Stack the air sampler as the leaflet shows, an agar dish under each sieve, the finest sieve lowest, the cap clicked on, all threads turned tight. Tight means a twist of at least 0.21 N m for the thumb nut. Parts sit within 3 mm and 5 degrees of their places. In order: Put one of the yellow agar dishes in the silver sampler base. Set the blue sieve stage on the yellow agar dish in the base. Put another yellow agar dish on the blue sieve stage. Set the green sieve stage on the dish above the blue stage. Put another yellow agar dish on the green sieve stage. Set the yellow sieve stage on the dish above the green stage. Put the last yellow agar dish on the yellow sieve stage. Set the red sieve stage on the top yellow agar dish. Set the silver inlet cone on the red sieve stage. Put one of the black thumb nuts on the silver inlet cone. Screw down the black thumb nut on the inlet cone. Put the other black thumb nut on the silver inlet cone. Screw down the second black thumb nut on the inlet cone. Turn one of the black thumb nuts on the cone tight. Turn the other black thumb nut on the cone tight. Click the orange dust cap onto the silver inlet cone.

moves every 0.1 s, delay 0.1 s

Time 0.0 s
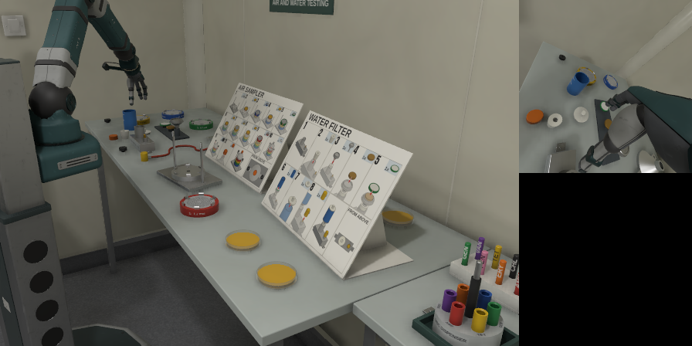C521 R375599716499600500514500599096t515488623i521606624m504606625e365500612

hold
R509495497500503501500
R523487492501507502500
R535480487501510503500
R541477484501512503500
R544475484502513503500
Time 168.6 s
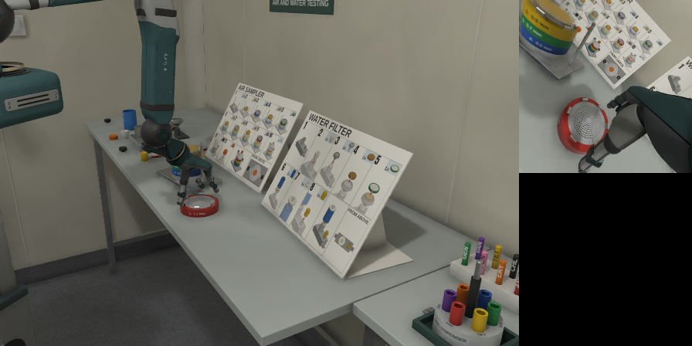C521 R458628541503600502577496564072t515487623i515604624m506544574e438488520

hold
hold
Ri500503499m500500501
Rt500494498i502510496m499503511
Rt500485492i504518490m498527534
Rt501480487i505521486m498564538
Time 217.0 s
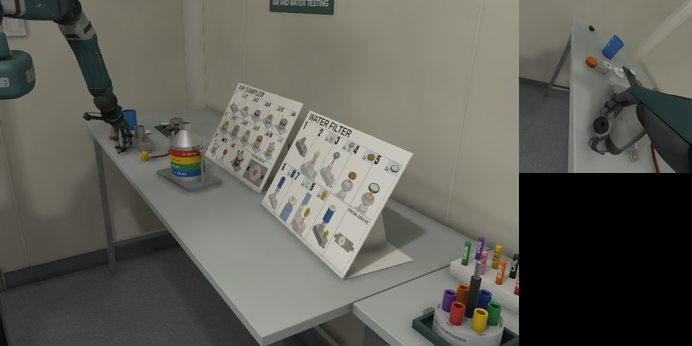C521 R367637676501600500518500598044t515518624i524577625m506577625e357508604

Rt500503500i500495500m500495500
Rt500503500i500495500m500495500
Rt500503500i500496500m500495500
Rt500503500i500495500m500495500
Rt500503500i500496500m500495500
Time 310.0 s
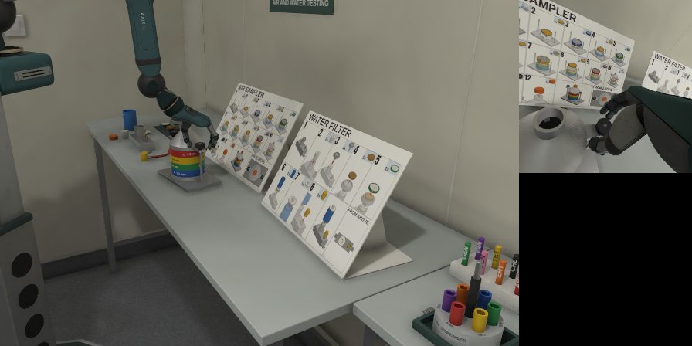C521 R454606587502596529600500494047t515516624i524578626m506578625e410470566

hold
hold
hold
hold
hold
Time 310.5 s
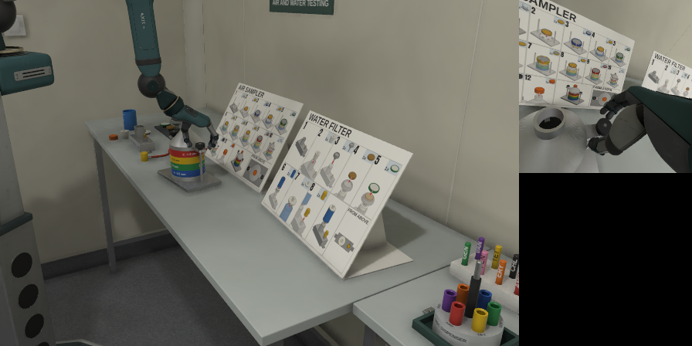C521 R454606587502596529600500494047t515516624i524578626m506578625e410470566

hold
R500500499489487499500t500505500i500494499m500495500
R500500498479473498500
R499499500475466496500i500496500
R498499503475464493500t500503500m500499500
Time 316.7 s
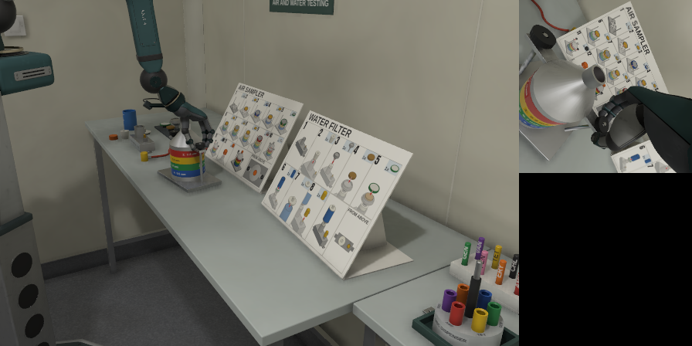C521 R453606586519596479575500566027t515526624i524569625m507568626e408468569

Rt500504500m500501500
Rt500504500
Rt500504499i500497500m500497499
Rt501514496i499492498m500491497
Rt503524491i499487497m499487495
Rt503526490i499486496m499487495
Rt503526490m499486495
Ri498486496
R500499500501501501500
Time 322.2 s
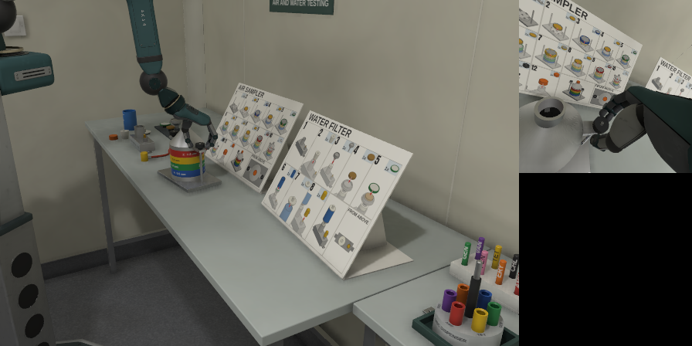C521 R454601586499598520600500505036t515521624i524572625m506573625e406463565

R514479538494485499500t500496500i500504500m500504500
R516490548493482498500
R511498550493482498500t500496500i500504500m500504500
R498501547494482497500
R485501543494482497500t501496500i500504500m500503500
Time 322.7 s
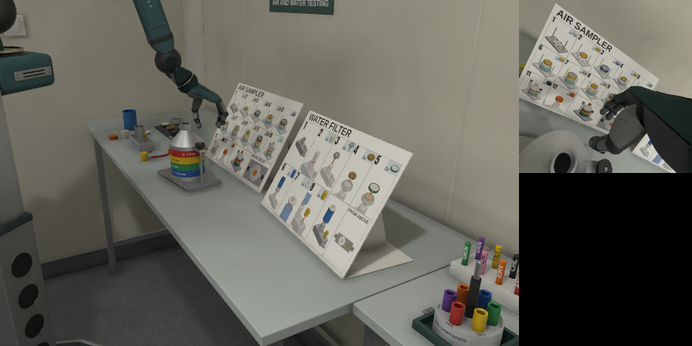C521 R460594607498600509595499533046t515516624i524578625m506578625e401462574

R470502535494482497500m500502500
R458502525494482497500t500496500i500504500m500504500
R451503515494482496500t500497500m500503500
R449505508494483496500t500497500i500503500m500503500
R454509504495485497500
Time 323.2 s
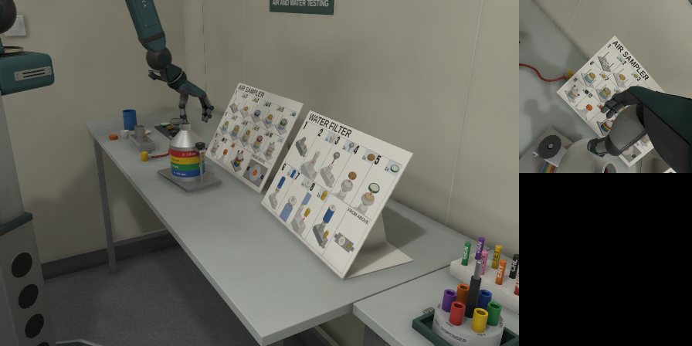C521 R441595620504600497578499562056t515512624i524583625m506582625e394460583

R463514502496488498500
R477518502497492499500t500499500
R488519501499496499500
R496515501500499500500
R498511501
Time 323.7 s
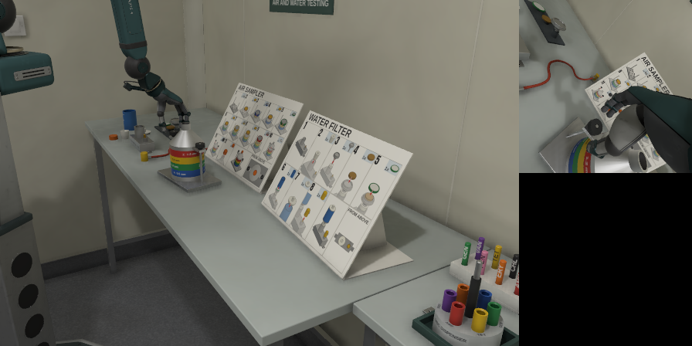C521 R428603620508599493567500574059t515510624i524584625m506584625e394465589

R499506501
hold
hold
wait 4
R500500500498494497500t500503500i500498500m500499500
R500501500495489493500t500508499i500496500m500496499
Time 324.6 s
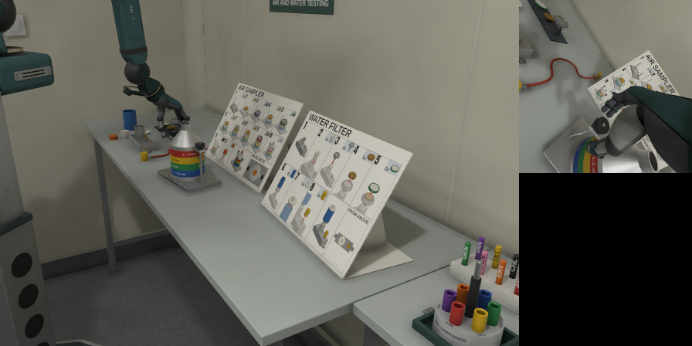C521 R427605620508599493567500574059t515510624i524584625m506584625e394466590

R499501500495487492500t500505500i500497500m500497500
R498501500495487491500t501514499i499492500m500493499
R498501500495487491500t500503500i500498500m500499500
R499501500495488491500t500511498i500494499m500494499
R498501500495488491500t499500500i500499500m500499500
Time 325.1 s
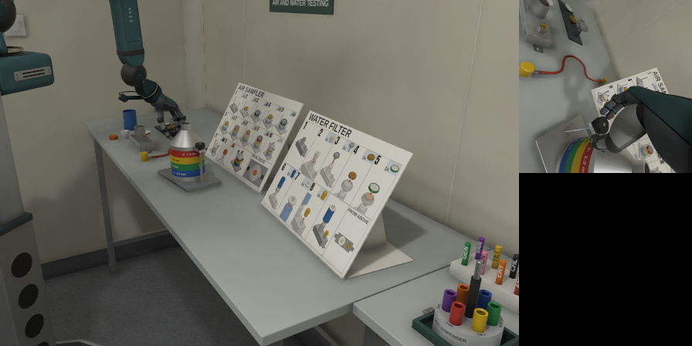C521 R428606620526596487547499588041t516521624i523577625m506578624e394468591

R498502500495488491500t500508499i500495500m500495500
R498501500496488490500t500498501i500500501m500500501
R498501500496489490500t501508499i500495500m500496500
R499501500497493494500t500500501m500497501
Rt500501501i500495500m500496500
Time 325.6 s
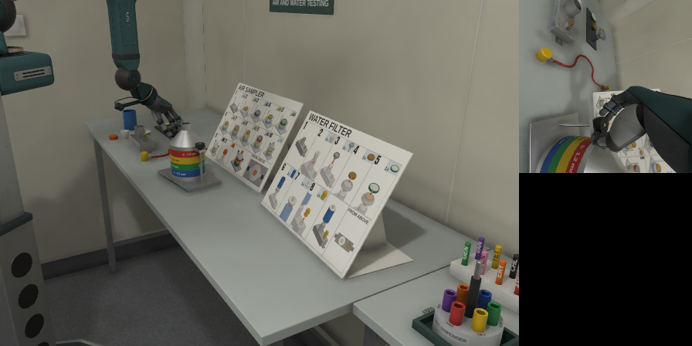C521 R427606620545589487528500596030t516527623i523572625m506573625e394470593

Rt500495501i500496500m500496500
R500500500t500496500i500501500m500495500
Rm500495500
Rm500496500
Rt500508499i500496500m500497499
Rt502522495i499489498m500491497
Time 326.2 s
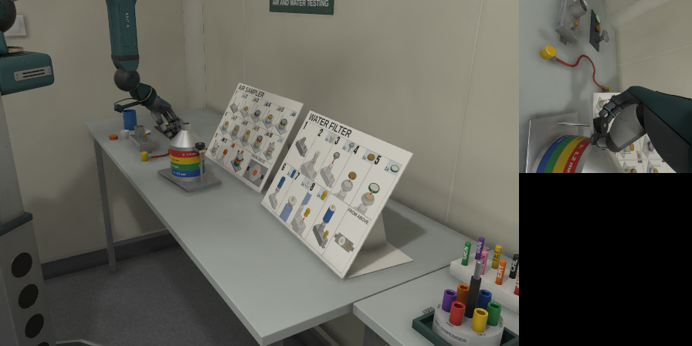C521 R427606620545588487527500596031t515523624i524571625m506567626e394470593

Rt503532488i498484495m499485493
hold
Rt502527490i499486496m499484493
hold
Ri499487497
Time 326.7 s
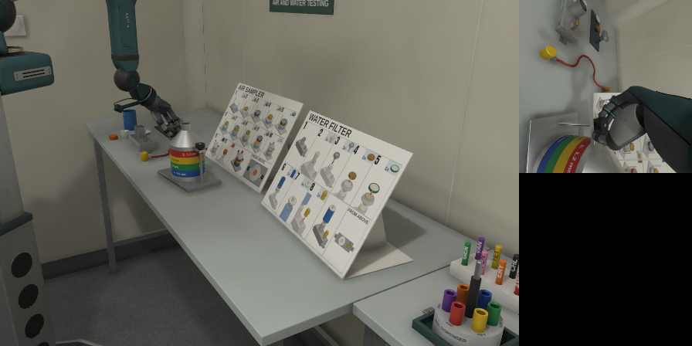C521 R427606620545588487527500596022t516529624i524566624m506566625e394470593

R500500500501501501500t502529488i498487496
R501499500503507507500t503532486i498485495m499482492
R503499500505514513500
R504499500506518515500
R504499499508520515500m500483493
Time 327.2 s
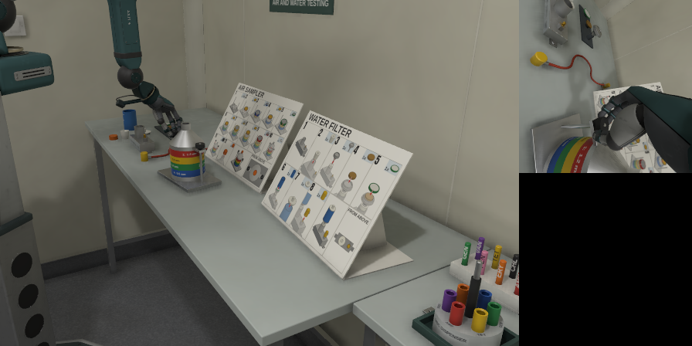C521 R427606620529595486544500590020t514529623i525565624m505565625e394468592

R504499499509522515500
R504499498510524514500
R504499498511524513500
R503499498512525512500
R503499497514525511500t509532487
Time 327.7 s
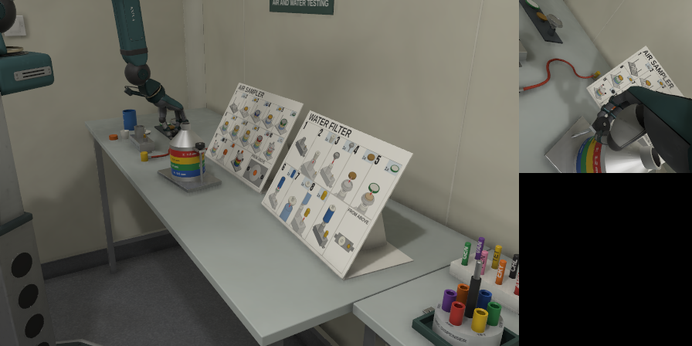C521 R428606620500600500577500563020t510530623i525564624m505565625e395467589

R502499496515525509500
R502500496515524508500t511532486
R501500497515521507500
R501500498510513504500
hold
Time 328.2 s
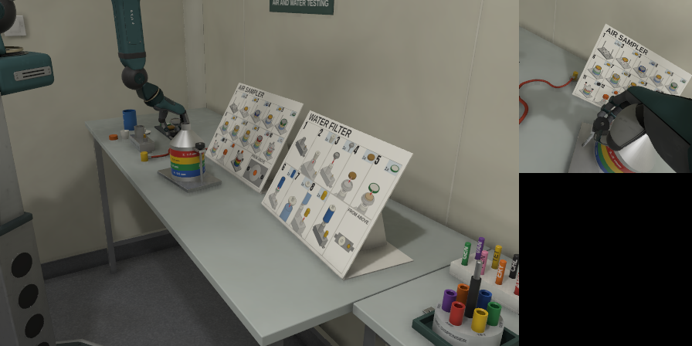C521 R428606620492596526595499530020t513529624i525565624m505564624e397469588

Ri496486495m500485494
R500501500500501501500
hold
R500500500
Rt506526491i498489497m500490497
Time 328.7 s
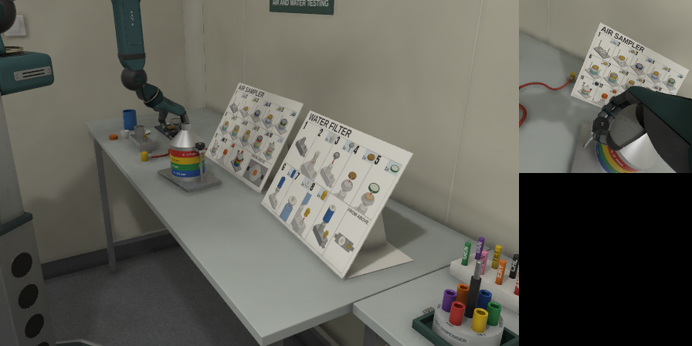C521 R428606620492596526596500529020t514529624i524565625m506564623e397469588

Rt502509498i499496499m500496499
Rt499499500i500501500m500501500
Rt499497500i500503500m500503500
R500500500500500500500t500496499i500505499m500505500
Rt501493500i500507500m500509501
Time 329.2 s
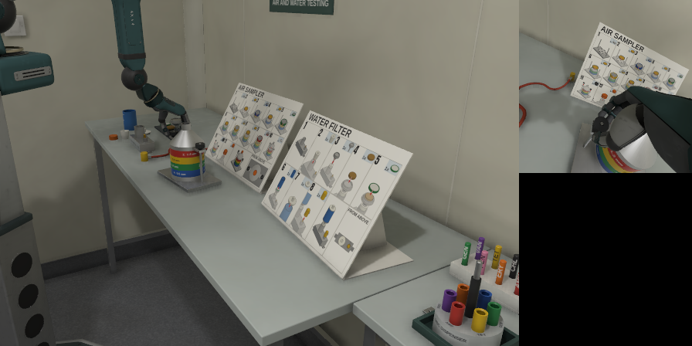C521 R428606619492596526596500529027t514525624i524569625m506567623e397469588

Rt501495500i500505500m501509501
Ri500501501m501505502
Rm500500501
Rt500500501
hold
Rt500501500m500499500
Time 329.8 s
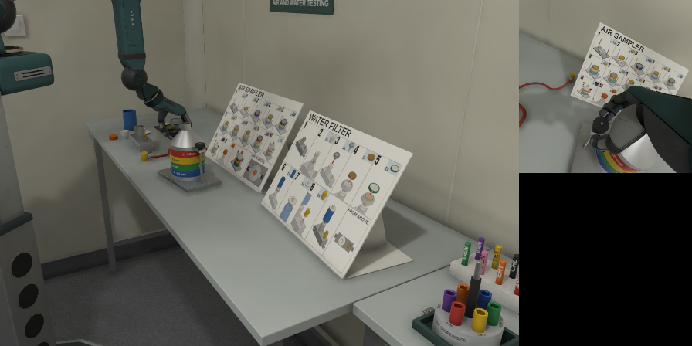C521 R428606620492596526596500529037t515520624i524572625m506573625e397469588

hold
hold
R499500503487481493500
R498500505475462486500
R496500505472453480500
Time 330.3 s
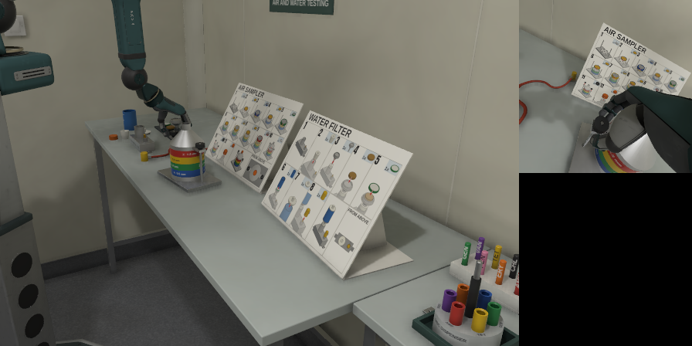C521 R428606620495599513588498547036t515521624i524572625m506572625e396467588

R495500504475453476500
R494501502479456472500
R494502501484462472500t500504500i500495500m500496500
R496502500491477481500
Rt500504500i500499500m500495500
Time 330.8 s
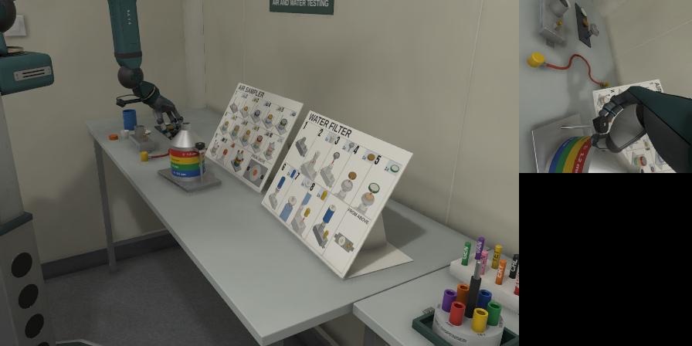C521 R427606620542590487530500595032t515523624i524570626m506570625e394470593

R499501500t500504500m500496500
Rm500496500
Rt500504500m501500500
Rt500499500i500499500m500499500
Rt501512497i499493499m500493498
Rt503525491i498486496m499486494
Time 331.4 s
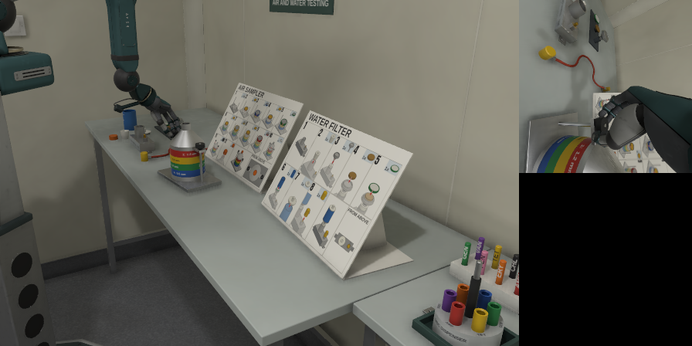C521 R427606620545588487528500596026t515527624i524570626m506567626e394470593

Rt504534486i498482494m499482492
Rt504530488i498486495m499484493
Rt503523492i499490497m500487495
R500499500500501501500t503527490i499488497m500486494
R502499500502507507500t504530488i499486496m500484493
R503498500504514513500t504533485i498485495m500483492
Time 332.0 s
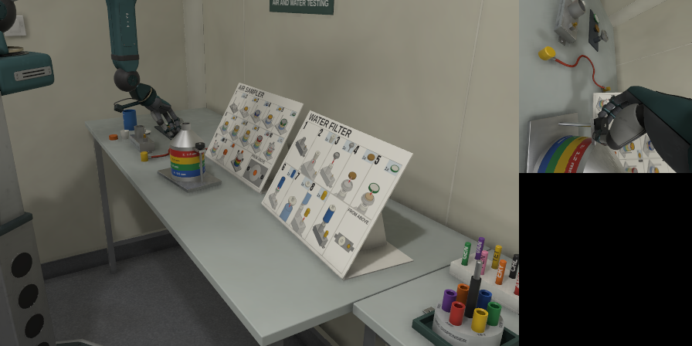C521 R427606620541590487532500595021t514529624i524566625m506565625e394469593

R503498499506518515500
R503498499508521515500
R504498499509523515500t507533486
R504499498510524514500
R504499497511524513500
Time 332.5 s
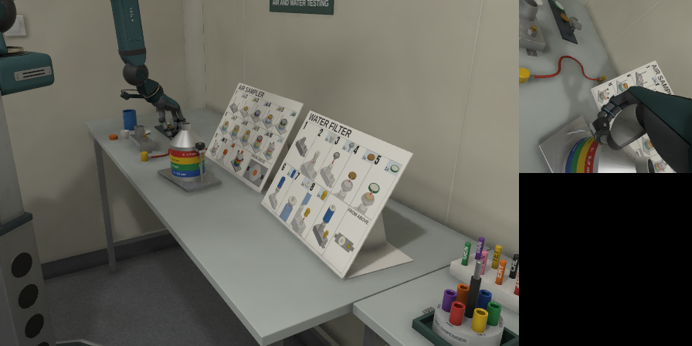C521 R428606620510599492565500576021t512529624i524565625m507566624e394467590

R503499497512525512500
R502499497514525511500t509534485
R502500496515525509500
R501500496515524508500
R501500497515522507500
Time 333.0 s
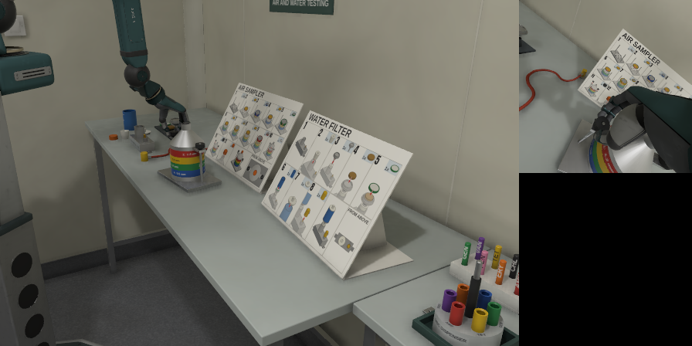C521 R428606620493598517591500541021t513529624i524565625m508566624e397468588

R501500497510514504500
hold
Rt512534485m497481493
hold
Rt510526490i498490497m498485495
R501501499t504509498i499496499m499495498
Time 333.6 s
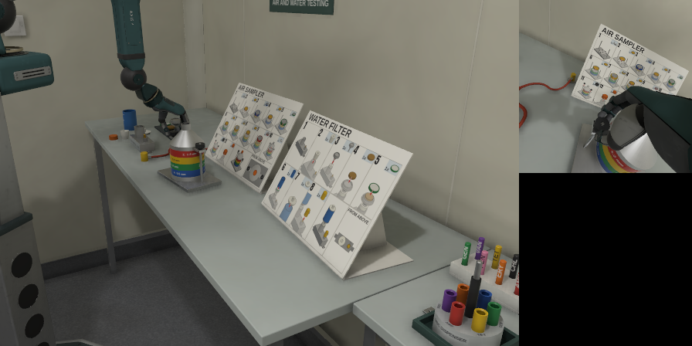C521 R428606620493596526595499530022t511529624i524565625m508567625e397469588

Rt500499500i500501500m501501500
Rt500497500i500503500m501503500
Rt500496500i500505500m501505500
Rt502492500i500508500m499507500
Rt503493500i500504500m498503500
Rt503497500
